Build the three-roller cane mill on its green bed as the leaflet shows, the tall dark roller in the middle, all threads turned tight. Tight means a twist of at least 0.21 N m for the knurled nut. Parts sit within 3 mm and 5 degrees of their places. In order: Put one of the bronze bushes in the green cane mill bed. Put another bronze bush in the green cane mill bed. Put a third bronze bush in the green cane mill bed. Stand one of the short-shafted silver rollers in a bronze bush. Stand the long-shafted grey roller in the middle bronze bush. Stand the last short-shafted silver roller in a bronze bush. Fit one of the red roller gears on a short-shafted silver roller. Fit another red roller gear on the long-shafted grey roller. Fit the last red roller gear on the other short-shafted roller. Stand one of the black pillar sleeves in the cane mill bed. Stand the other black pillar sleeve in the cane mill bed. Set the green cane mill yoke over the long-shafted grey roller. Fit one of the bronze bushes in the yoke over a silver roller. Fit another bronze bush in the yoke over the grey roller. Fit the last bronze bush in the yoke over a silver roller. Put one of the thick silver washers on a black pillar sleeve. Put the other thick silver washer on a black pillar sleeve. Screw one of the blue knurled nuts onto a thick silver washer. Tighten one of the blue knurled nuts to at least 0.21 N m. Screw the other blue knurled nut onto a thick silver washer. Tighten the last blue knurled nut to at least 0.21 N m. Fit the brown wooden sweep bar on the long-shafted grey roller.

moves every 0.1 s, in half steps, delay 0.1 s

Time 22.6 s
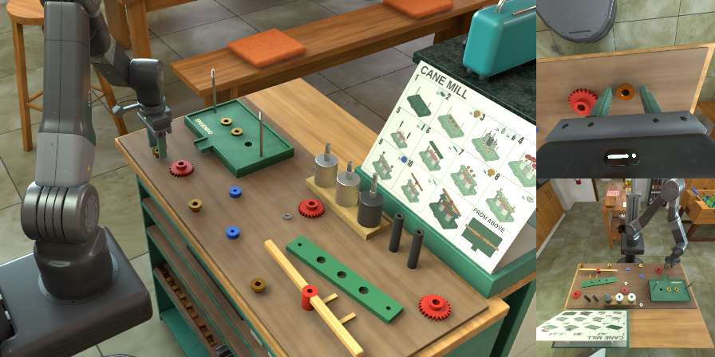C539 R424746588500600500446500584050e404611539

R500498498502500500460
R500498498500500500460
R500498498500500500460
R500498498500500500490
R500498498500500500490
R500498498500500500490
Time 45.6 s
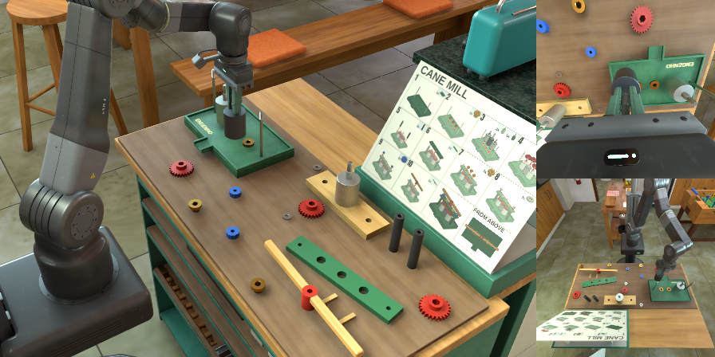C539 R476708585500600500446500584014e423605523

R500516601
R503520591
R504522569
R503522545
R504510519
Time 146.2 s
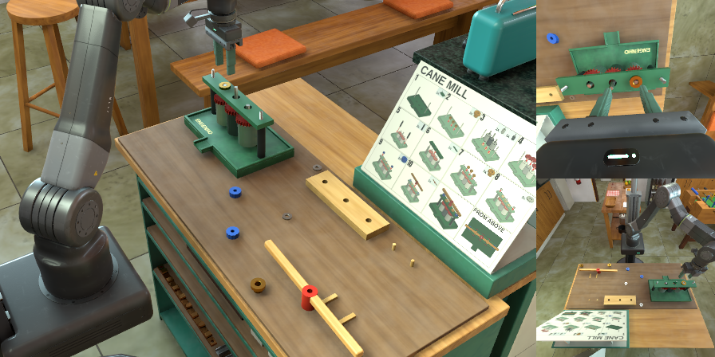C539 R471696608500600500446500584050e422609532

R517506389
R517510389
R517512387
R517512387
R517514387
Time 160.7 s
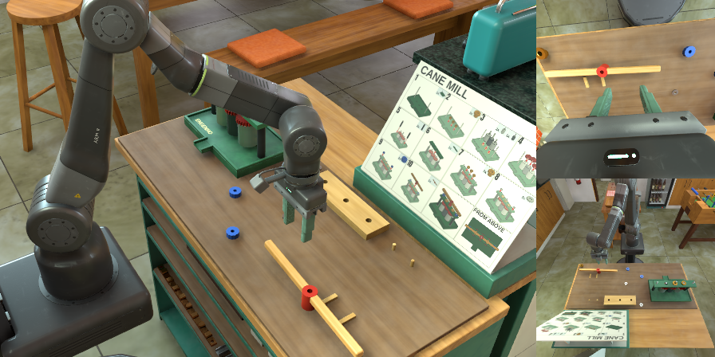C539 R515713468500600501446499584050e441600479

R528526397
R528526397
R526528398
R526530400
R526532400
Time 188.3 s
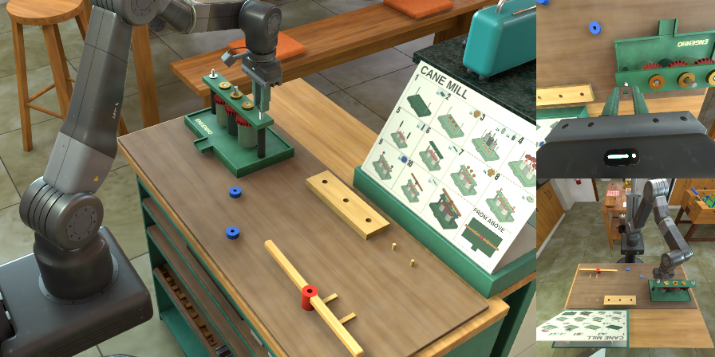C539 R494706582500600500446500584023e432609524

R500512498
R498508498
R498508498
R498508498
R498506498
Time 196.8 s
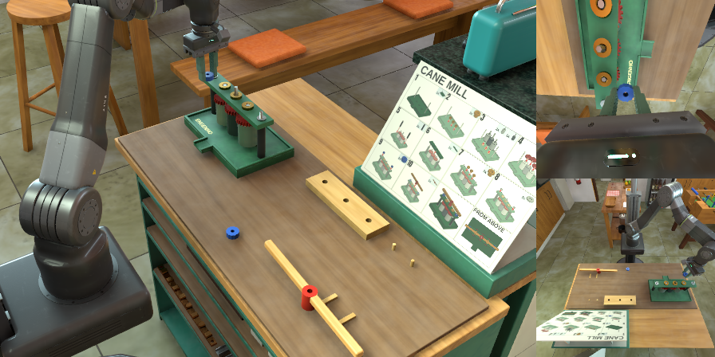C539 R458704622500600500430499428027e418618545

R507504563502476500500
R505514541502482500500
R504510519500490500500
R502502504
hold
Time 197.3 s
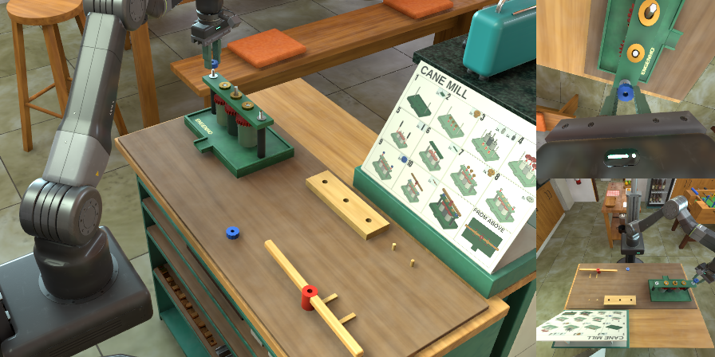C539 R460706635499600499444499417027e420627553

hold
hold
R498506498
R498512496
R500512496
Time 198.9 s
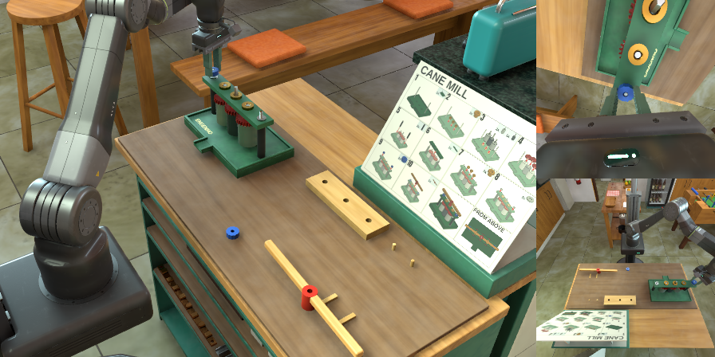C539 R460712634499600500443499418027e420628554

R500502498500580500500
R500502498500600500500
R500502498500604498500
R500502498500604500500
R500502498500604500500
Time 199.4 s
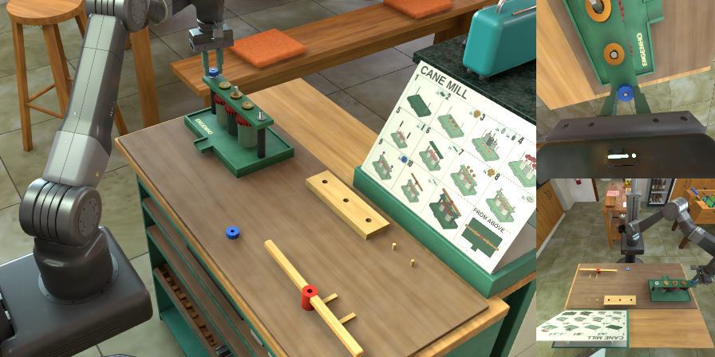C539 R460712634500600500402500480027e420628554

R500502498500604498500
R500502498500604500500
R500502498500604500500
R500502498500604500500
R500502498500604500500
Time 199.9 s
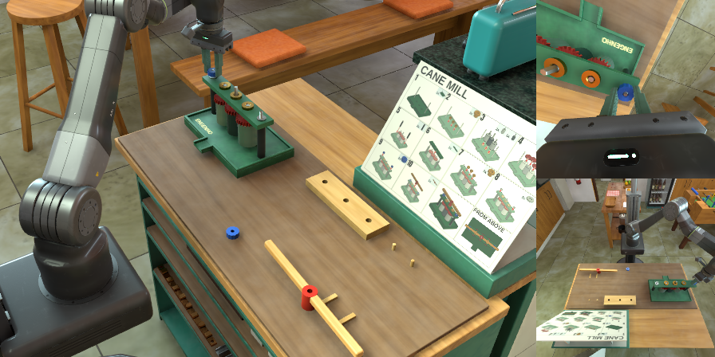C539 R460712634500600500434500575027e420628554

R500502498500604500500
R500502498500604500500
R500502498500604500500
R500502498500604500500
R500502498500604500500
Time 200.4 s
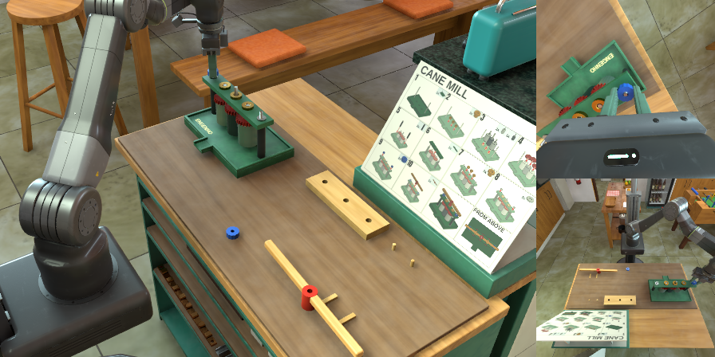C539 R460712634500600500513500599027e420628554

R500502498500604500500
R500502498500604500500
R500502498500604500500
R500502498500604500500
R500502498500604500500
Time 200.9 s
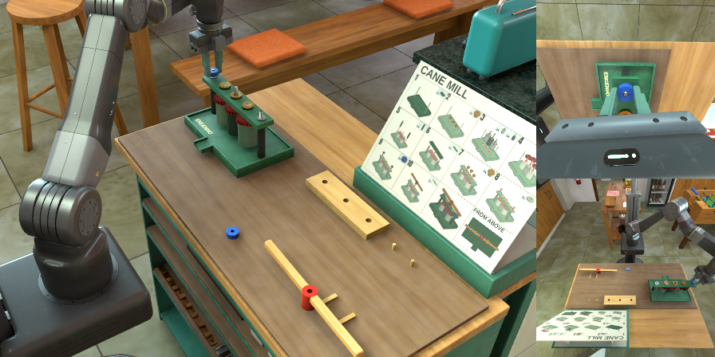C539 R460712634500600500588500547027e420628554

R500502498500596500500
R500502498500562500500
R500502498500524500500
hold
hold
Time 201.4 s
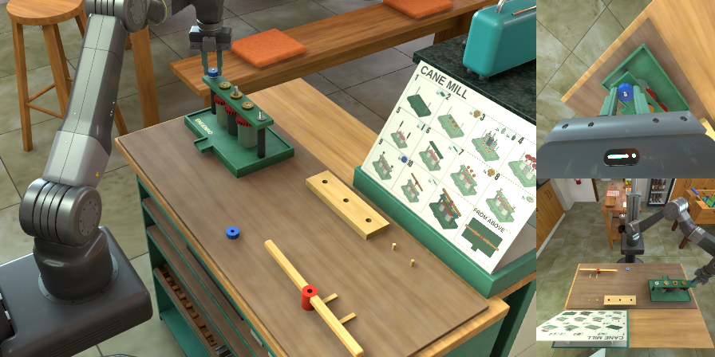C539 R460712634500600500600500493027e420628554

R500502498500500500510
hold
hold
hold
hold
hold
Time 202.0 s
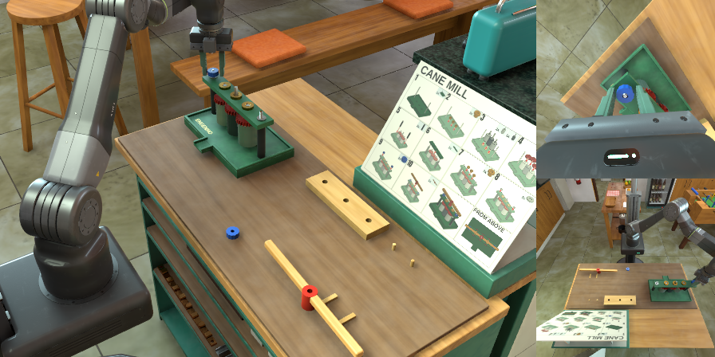C539 R460713634500600499600500493037e420628555

R498496498500478500500
R498498498500436500500
R498498498500406500500
R500496496500396500500
R500496496500394500500
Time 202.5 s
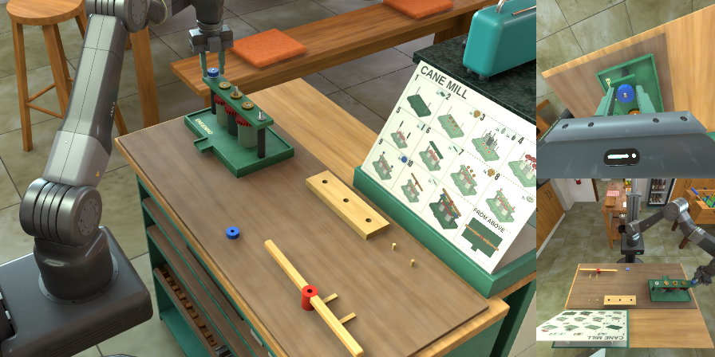C539 R460712634500600499587500550037e420628555

R500498498500394500500
R498498498500394500500
R498498498500394500500
R498498498500394500500
R500498498500394500500
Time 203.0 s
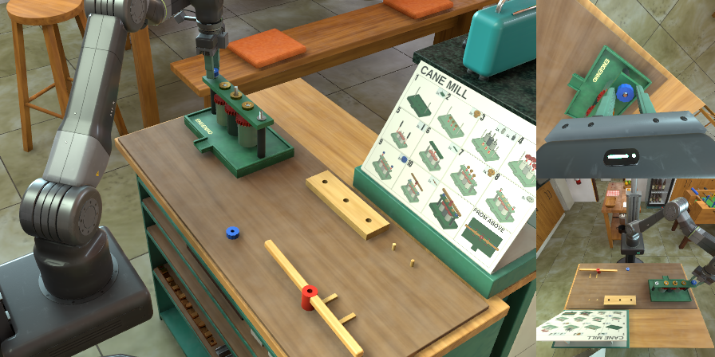C539 R460712635501600500506500600037e420628554

R500498496500394500500
R500498496500394500500
R498498496500394500500
R498498498500394500500
R498498498500394500500
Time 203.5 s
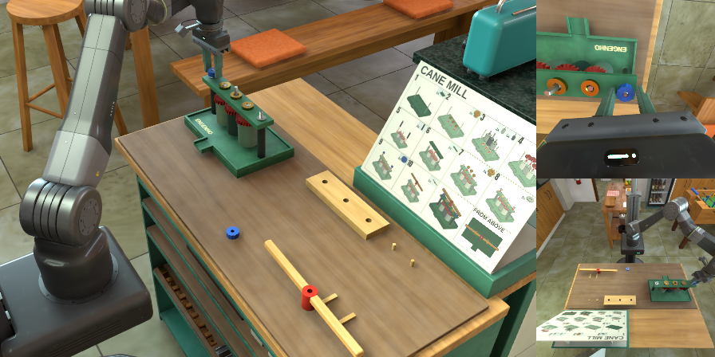C539 R460712634500600501420500560037e420627554

R500498498500394500500
R500498496500396500500
R498498496500396500500
R498498498500394500500
R498498498500394500500
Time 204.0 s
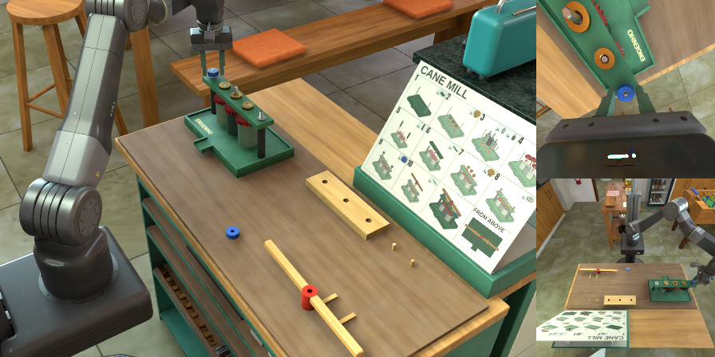C539 R460712634500600501405500467037e420627554

R500498498500394500500
R500496498500394500500
R500496498500394500500
R498498496500394500500
R498498496500394500500
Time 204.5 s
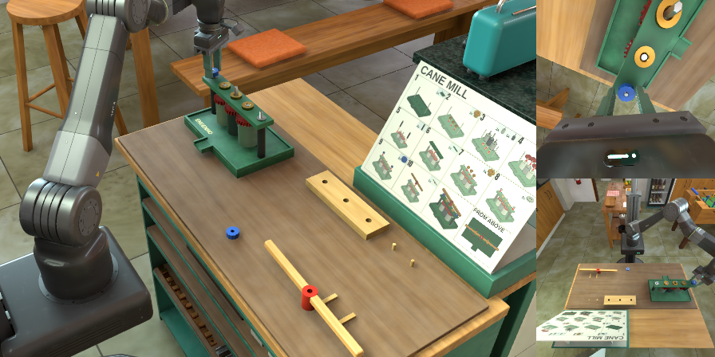C539 R460712634499600499475499403037e420628555

R498498498502394500500
R500498498502394500500
R500496496500396500500
R500496496500418500500
R498498498500460500500
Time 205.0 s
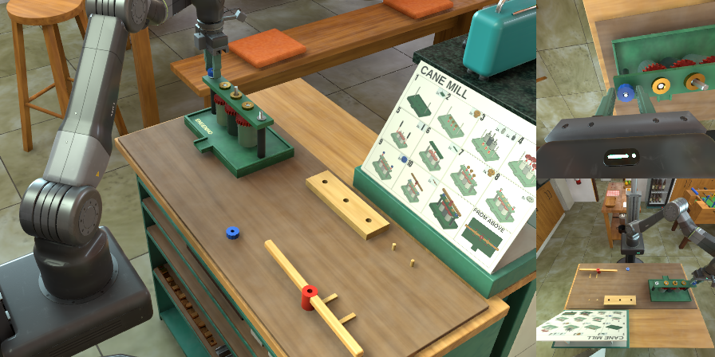C539 R460712634500600499562500421037e420628555

R498498498502490500500
hold
R500498496500500500463
hold
hold
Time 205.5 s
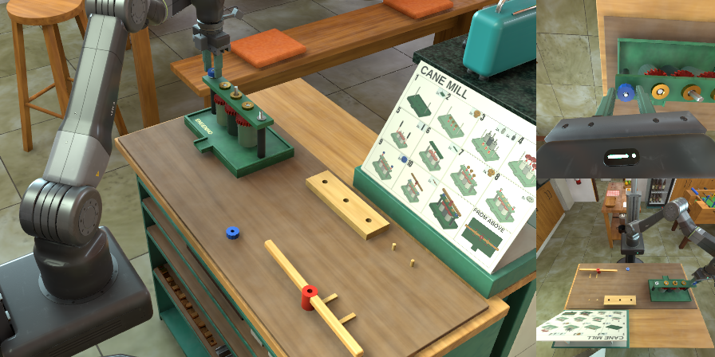C539 R460712634500600499565500424028e420628555

hold
hold
hold
R498496498500524500500
R498496498500566500500
R498496498500596500500
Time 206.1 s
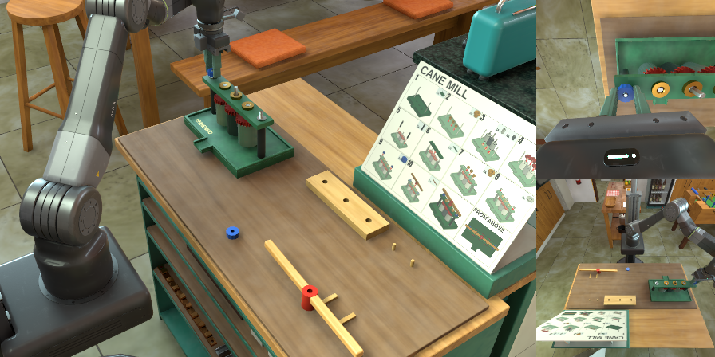C539 R460712634499600499547500412027e420628555

R498498498500604500500
R498498498500606498500
R498496498500606500500
R498496500500606500500
R498496500500606500500
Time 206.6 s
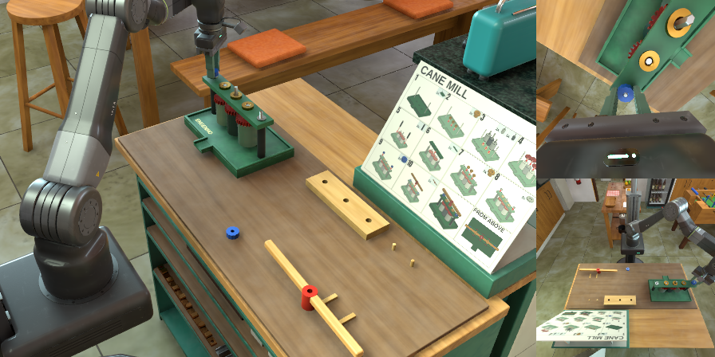C539 R460712634499600500453500412027e420628554

R498496500500606500500
R498496500500606500500
R498498500500606500500
R498498500500606500500
R498496500500606500500
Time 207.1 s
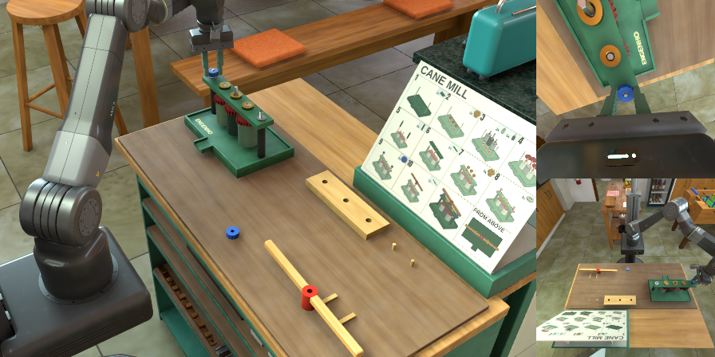C539 R460712634500600500401500490027e420627554

R500496500500606500500
R500496500500606500500
R500496500500606500500
R500496500500606500500
R500496500500606500500
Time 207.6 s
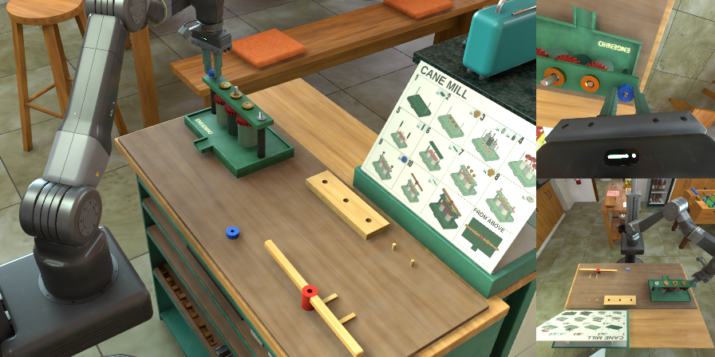C539 R460712634500600500436500577027e420628554

R500496500500606500500
R500498500500606500500
R500498500500606500500
R500498498500606500500
R500498498500604500500
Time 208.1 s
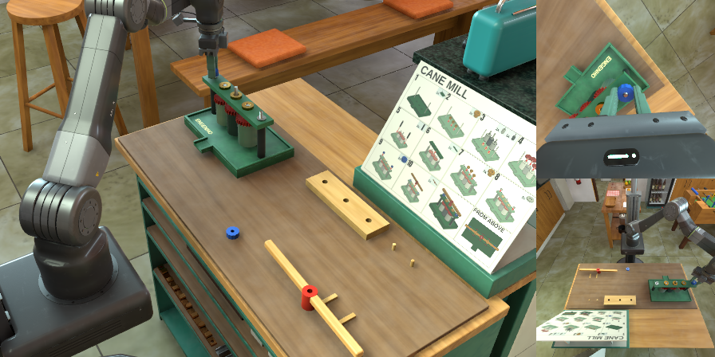C539 R460712634500600500529500596027e420628554

R500496498500606500500
R500496498500606500500
R500496498500606500500
R500496498500606500500
R500496498500606500500
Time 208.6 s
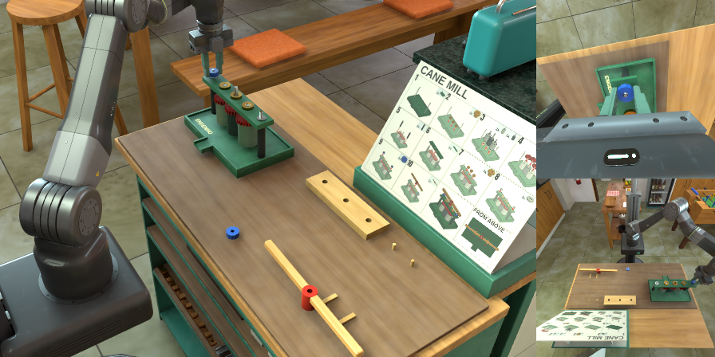C539 R460712634500600500596500529027e420628555

R500496498500582500500
R498496498500540500500
hold
R498496498500502500500
hold
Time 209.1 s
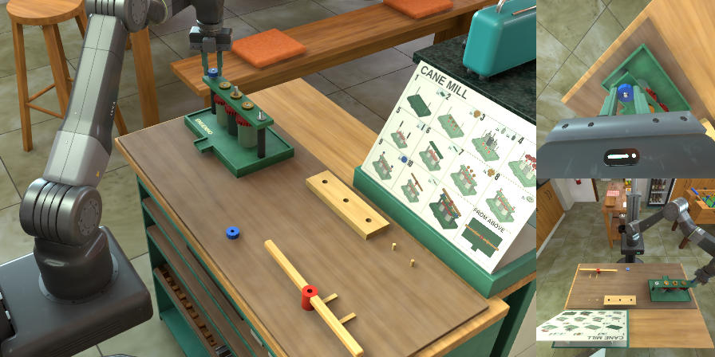C539 R460712634500600500600500492027e420628555

hold
R500496498500500500510
hold
hold
hold
R498500496
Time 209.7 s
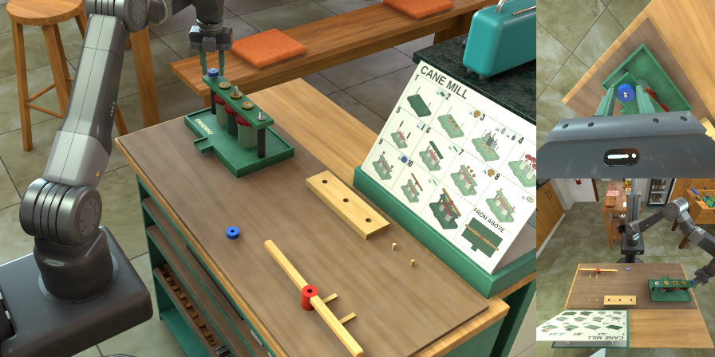C539 R460712635500600500600500492037e420628555

hold
R498498496500476500500
R500498498500434500500
R500498498500404500500
R500498498500396500500
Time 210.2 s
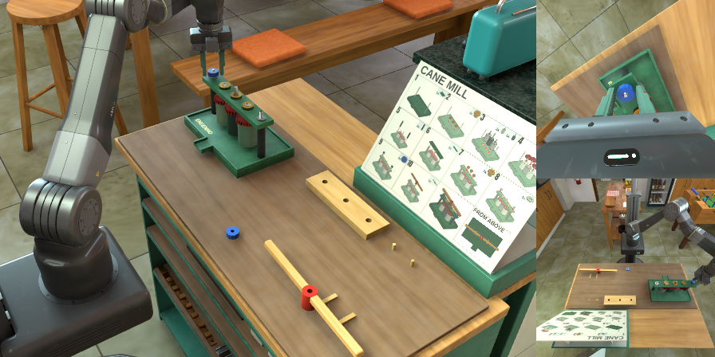C539 R460712635500600499595500532037e420628555

R498498496500394500500
R498498496500394500500
R500498498500394500500
R500498498500394500500
R500498498500394500500
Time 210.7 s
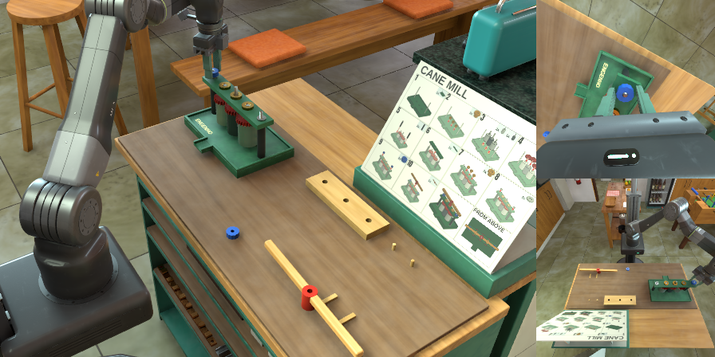C539 R460712635501600500516500599037e420628555

R498496496500394500500
R498498496500396500500
R498498498500396500500
R500498498500394500500
R500498498500394500500
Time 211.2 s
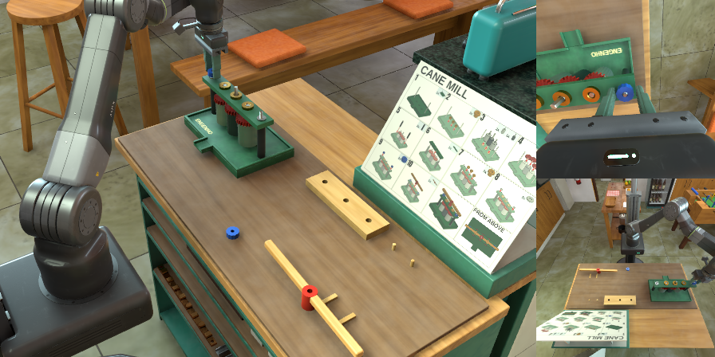C539 R460712635501600500434500575037e420628554

R498498496500394500500
R498498496500394500500
R498498498500394500500
R500498498500394500500
R500498498500394500500
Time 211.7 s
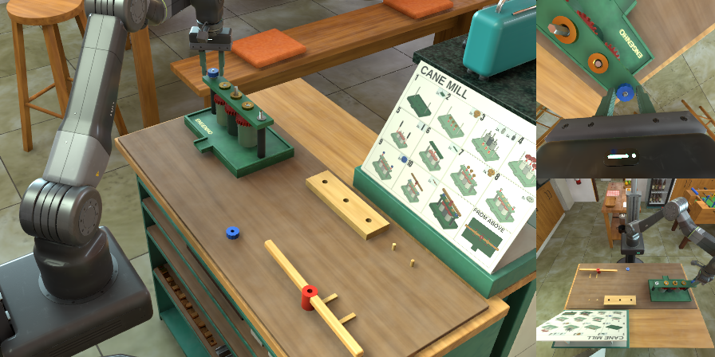C539 R460712635500600500403500477037e420628554

R500498496500394500500
R498498496500394500500
R498498498500394500500
R498496498500396500500
R500498498500396500500
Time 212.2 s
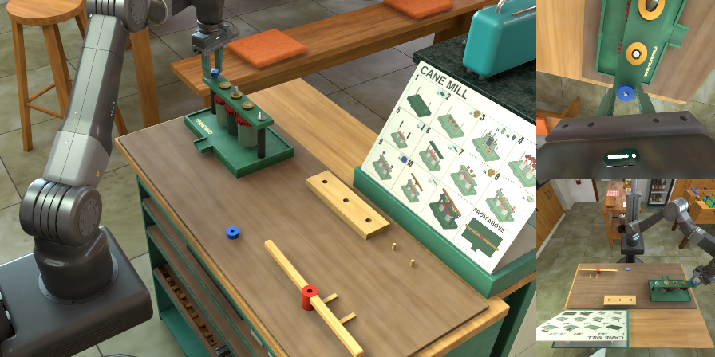C539 R460712635499600500456499410037e420628555

R500498496500394500500
R500498496502394500500
R498496498502394500500
R498496498500394500500
R498498498500418500500
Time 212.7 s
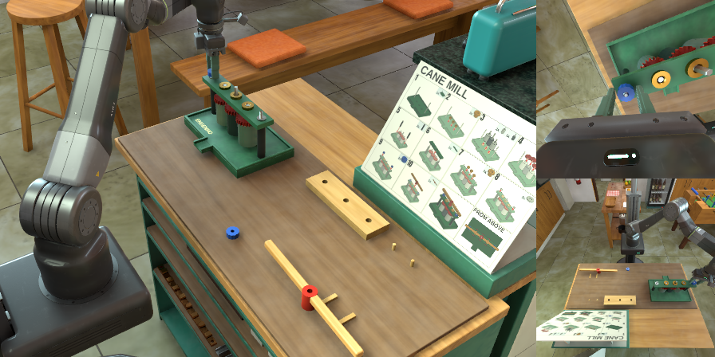C539 R460712634500600499550500414037e420628555

R500498496500460500500
R500498496
hold
R498498498502500500463
hold
hold
